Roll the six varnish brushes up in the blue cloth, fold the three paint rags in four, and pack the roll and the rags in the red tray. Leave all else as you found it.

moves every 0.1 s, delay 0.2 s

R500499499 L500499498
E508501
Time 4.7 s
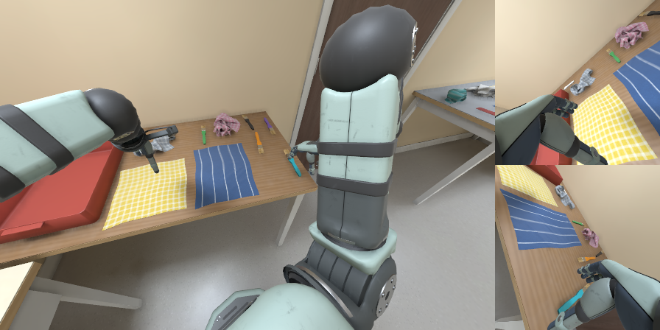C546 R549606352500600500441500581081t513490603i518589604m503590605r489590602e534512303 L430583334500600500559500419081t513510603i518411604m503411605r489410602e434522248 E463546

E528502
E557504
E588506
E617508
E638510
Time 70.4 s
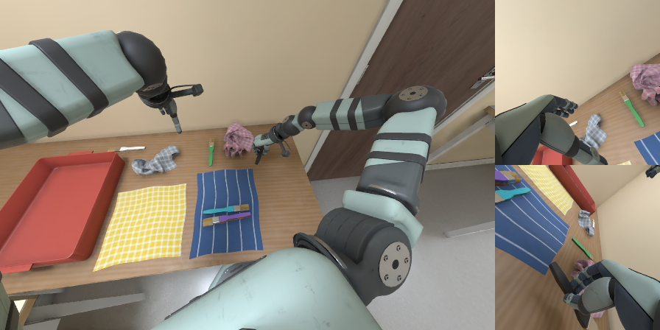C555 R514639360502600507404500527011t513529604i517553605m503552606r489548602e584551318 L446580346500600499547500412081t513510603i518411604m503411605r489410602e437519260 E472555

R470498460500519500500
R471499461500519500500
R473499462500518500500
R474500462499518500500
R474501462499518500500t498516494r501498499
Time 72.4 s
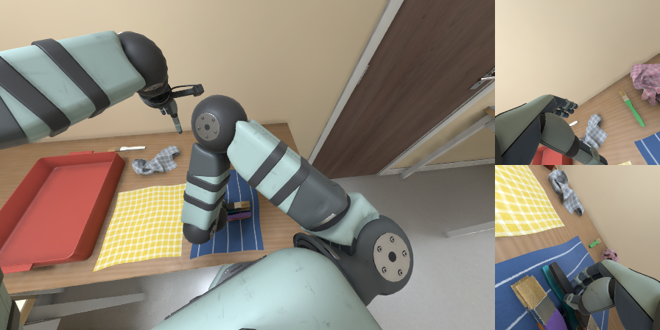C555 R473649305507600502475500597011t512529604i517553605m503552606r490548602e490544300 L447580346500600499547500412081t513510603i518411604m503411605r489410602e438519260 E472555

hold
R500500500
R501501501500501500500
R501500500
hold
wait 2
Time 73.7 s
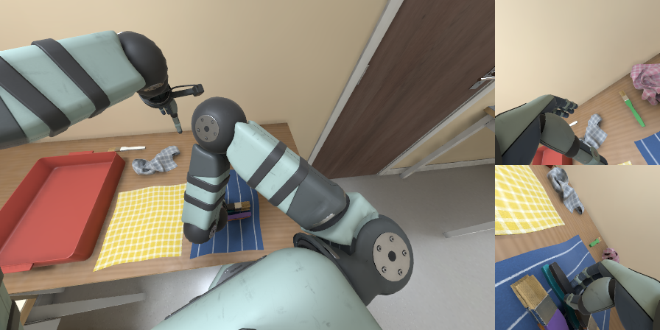C555 R473651305507600502475500597011t512529604i517553605m503552606r490548602e489545300 L447580346500600499547500412081t513510603i518411604m503411605r489410602e438519260 E472555

R501503499
R501503500
R501503500501500501500
R501503499
R501499499500500500500t500516495r500499500
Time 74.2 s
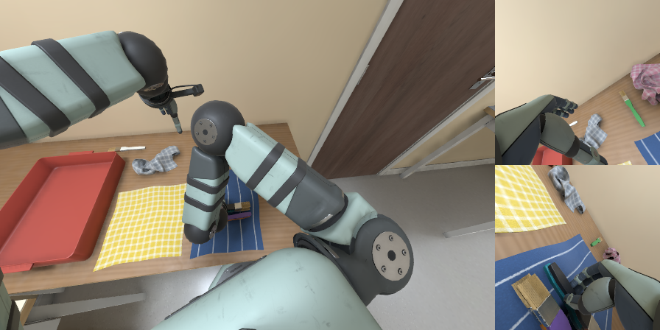C555 R473652306507600502475500597011t512529604i517553605m503552606r490548601e489547300 L447580346500600499547500412081t513510603i518411604m503411605r489410602e438519260 E472555

hold
hold
hold
hold
hold
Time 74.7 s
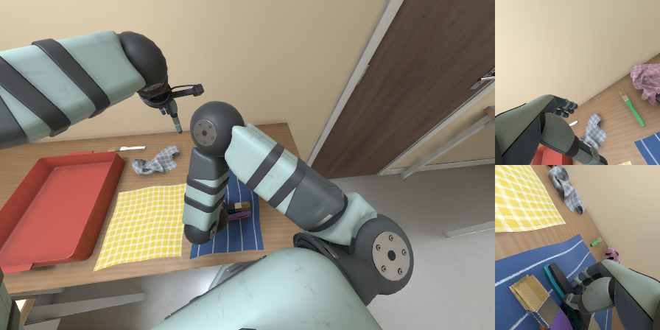C555 R473652306507600502475499597011t513528605i517553605m503551606r490547601e488547300 L447580346500600499547500412081t513510603i518411604m503411605r489410602e438519260 E472555

Rt499512496i500493498m500495498
R501500499t500503499i500498499m500499499r500499500
Rt500499500i500501500m500501500r500501500
hold
Rt500499500i500501500m500501500r500502500
Ri500501500m500501500r500502500
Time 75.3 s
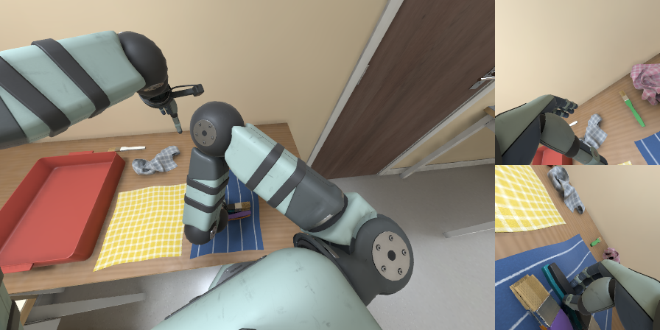C555 R473652305507600502475499597014t513527605i517554605m503552606r490547601e488547300 L447580346500600499547500412081t513510603i518411604m503411605r489410602e438519260 E472555

Rt500497500i500503500m500504500r500505500
Rt500496500i500504500r500505500
Rt500496500i500503500r500506501
Ri500501500
Rt500500499i500499500
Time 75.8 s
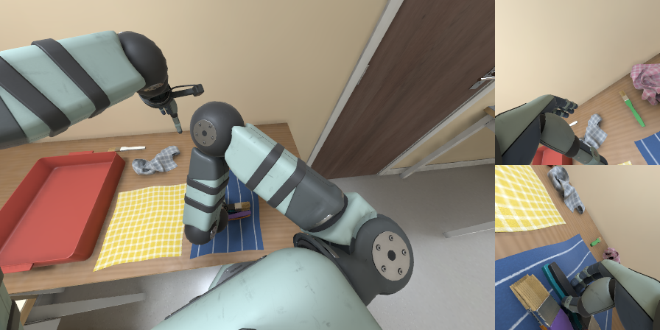C555 R473652305507600502475499597021t513523605i517558605m503556606r490553601e488547300 L447580346500600499547500412081t513510603i518411604m503411605r489410602e438519260 E472555

Ri500498500r500501500
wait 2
R500498499
R500494499
R501490499
R501488499
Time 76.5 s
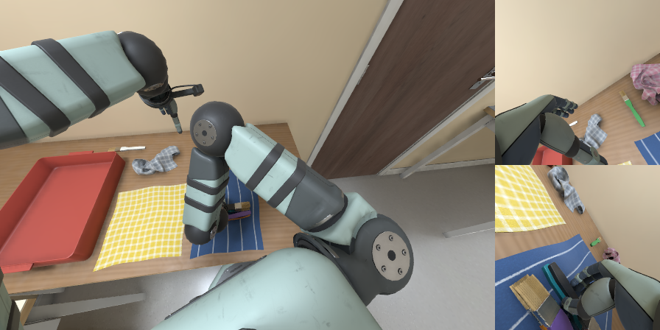C555 R473652305507600502475499597022t513523604i517556605m503557606r490556602e488547300 L447580346500600499547500412081t513510603i518411604m503411605r489410602e438519260 E472555

R500488499
R500488499
R501489499
R501494499
hold
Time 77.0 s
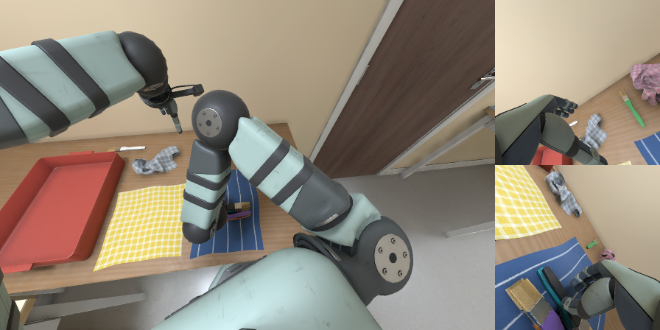C555 R473646305507600502475499597022t513523604i517556605m503557606r490556602e491542300 L447580346500600499547500412081t513510603i518411604m503411605r489410602e438519260 E472555

hold
R498497508500494500500t500497500i501503500m500502499r500503500
R496495517500489500500t500494500i501506500m500506499r500507500
R495495521500487500500t500491500i500509500m500509500r500509500
R494495522500486500500r500507500
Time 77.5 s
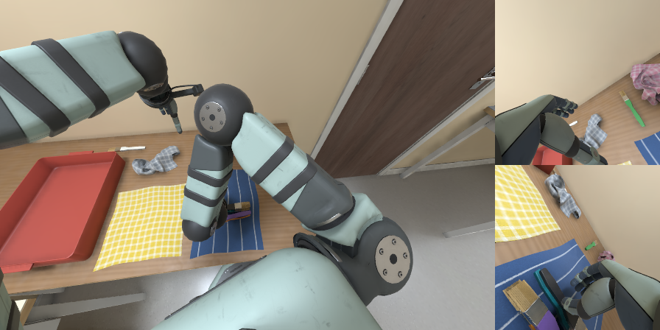C555 R473644307507600503472499596023t513522604i517557605m503557605r490557602e493540301 L447580346500600500547500412081t513510603i518411604m503411605r489410602e438519260 E472555

R493495523500485501500
R493495524500484501500i500501500
R493495526500483500500
R493495528500483500500
R493496529500482500500e540506523
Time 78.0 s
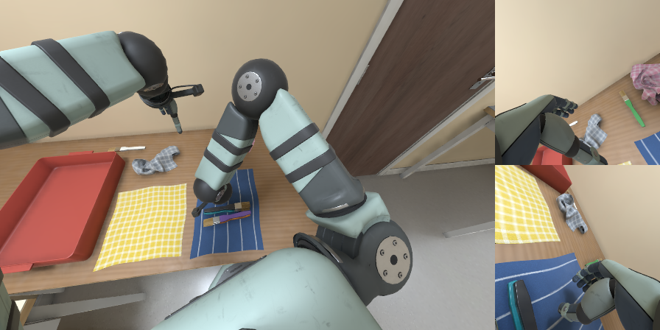C555 R469642320506600504447500585040t513514604i517566605m503566605r490566602e508536313 L447580346500600499547500412081t513510603i518411604m503411605r489410602e438519260 E472555

R493497529500481500500
R492498531500481500500
R491499533500480500500
R490499536500480500500
R490500538500481501500
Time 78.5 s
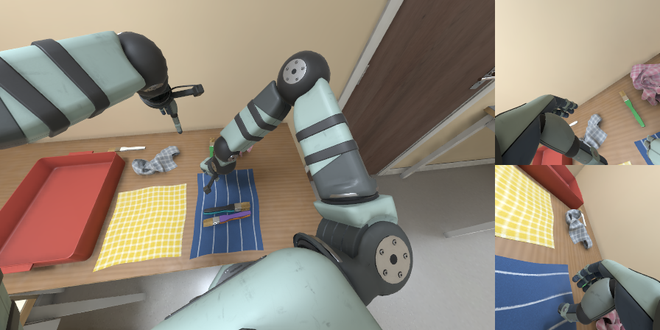C555 R465641336505600505422500563040t513513604i517566605m503566605r490566602e527539323 L447580346500600499547500412081t513510603i518411604m503411605r489410602e438519260 E472555

R490501539500481501500
R490501539500481500500
R491501537501482500500
R491502533500483500500
R492503526500483500500
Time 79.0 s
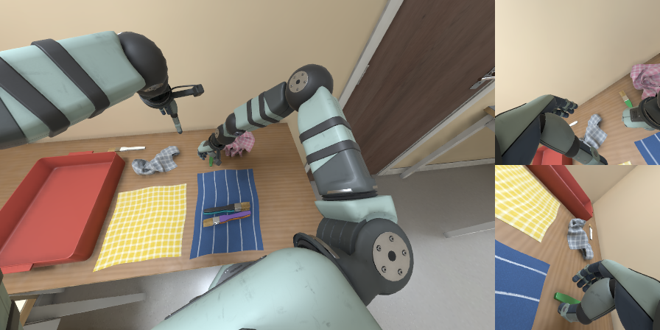C555 R459642358502600505405501530040t513513604i517566605m503566605r490566602e531546327 L447580346500600499547500412081t513510603i518411604m503411605r489410602e438519259 E472555

R494504520500484501500
R497504514500485501500
R499506508500487500500
R499515503500492500500
R499523499500497500500
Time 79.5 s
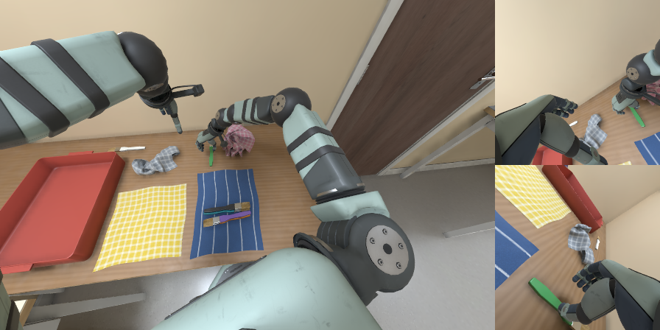C555 R456644372500600505400500499040t513513604i517566605m503566605r490566602e525559329 L447580346500600499547500412081t513510603i518411604m503411605r489410602e438518259 E472555

R500516498
hold
R500499498
hold
hold
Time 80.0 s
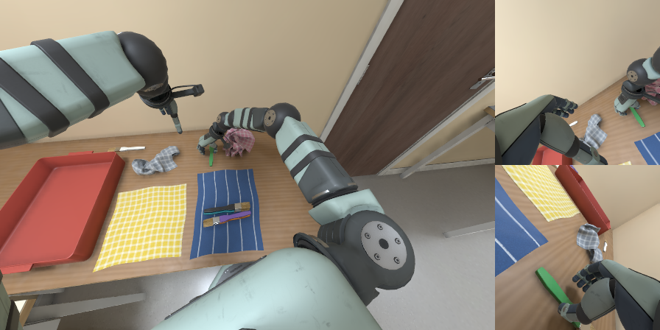C555 R456651373500600505400500491040t513513604i517566605m503566605r490566602e522568329 L447580346500600499547500412081t513510603i518411604m503411605r489410602e438518259 E472555

hold
hold
R500499498
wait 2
R500499498
R500501498
R501503498
R502504498501500500500
R502504499
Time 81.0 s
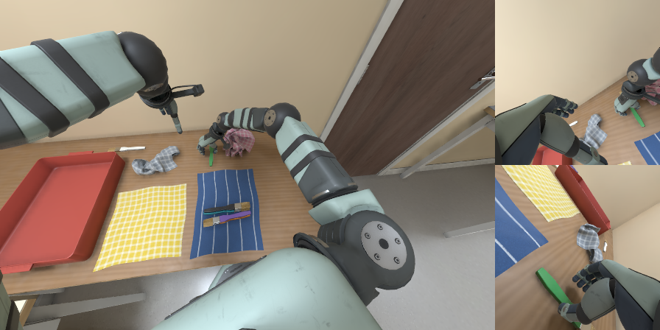C555 R455652373500600505400500492040t513513604i517566605m503566605r490566602e522568329 L447580346500600499547500412081t513510603i518411604m503411605r489410602e438518259 E472555

R502504499
R502505498
R502504498
R501502498
hold
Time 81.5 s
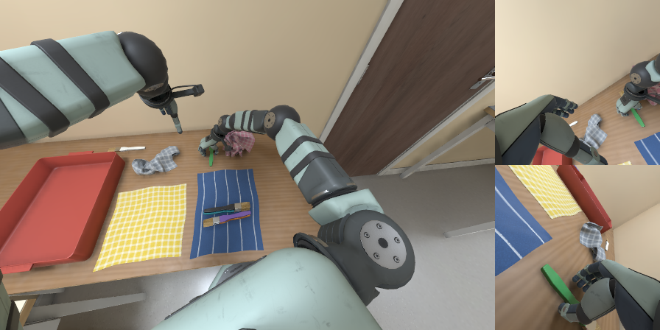C555 R456655373500600505400500492040t513513604i517566605m503566605r490566602e522570329 L447580346500600499547500412081t513510603i518411604m503411605r489410602e438518259 E472555

hold
Rt500501500i500499500m500499500r500499500
Rt500504500i500496500m500495500r500496500
Rt500505500i500495500r500495500
Ri500495500m500495500r500495500
Rt500504500i500495500m500495500r500495500
Ri500495500m500495500r500495500
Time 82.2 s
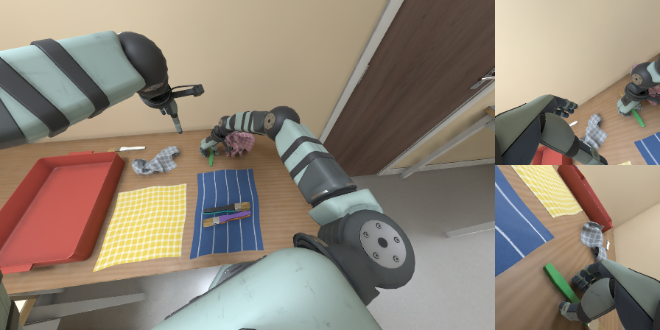C555 R457655373500600505400500492034t513516604i517562605m503562605r490563602e523570329 L447580346500600499547500412081t513510603i518411604m503411605r489410602e438518259 E472555

Rt500503500i500495500m500495500r500495500
Rt500503500i500495500m500495500r500495500
Rt500503500i500495500m500495500r500495500
Rt500503500i500495500m500495500r500495500
Rt500504500i500495500m500495500r500495500
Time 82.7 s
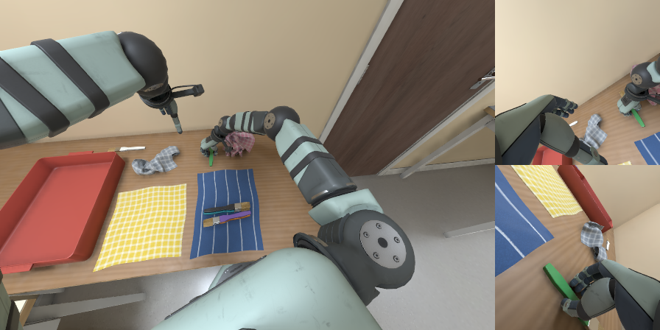C555 R457655373500600505400500492022t513521604i517555605m503555605r490555602e523570329 L447580346500600499547500412081t513510603i518411604m503411605r489410602e438518259 E472555

Rt500504500i500495500m500494500r500495500
Rt500499500m500494500r500495500
Rt500503499i500498499m500499499r500495500
R500500499t500509497i500496498m501499498
Rt501516496i500494498m501499498
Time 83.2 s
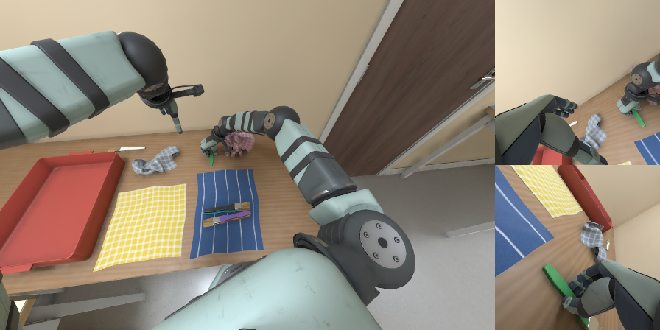C555 R457655373500600506400500492014t513523605i517549606m503548606r490547602e522570329 L447580346500600499547500412081t513510603i518411604m503411605r489410602e438518259 E472555

Rt501516496i500493498m500497499r500498499
Rm500497499
Ri499492497r500497499
Rm500496498
hold
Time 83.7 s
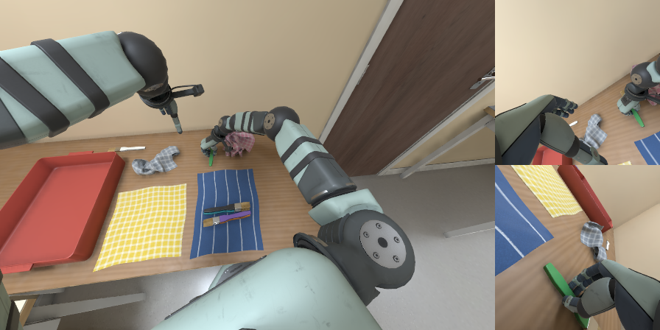C555 R456655373500600506400500492012t513525604i518549606m503548605r489546602e522570329 L447580346500600499547500412081t513510603i518411604m503411605r489410602e438519260 E472555

hold
hold
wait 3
R501496498
R501492498
R500490498t500515496i500490497m501496499r501497499
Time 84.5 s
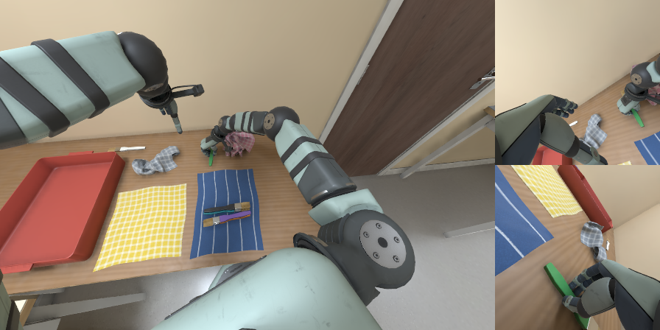C555 R456655373500600506400500492011t513525604i517549605m503548605r489545602e522570329 L447580346500600499547500412081t513510603i518411604m503411605r489410602e438519260 E472555

R500490497m501497499
R500489496
R501490495500501500500t501512496r500499499
R501490494500505500500
R501490490500510500500
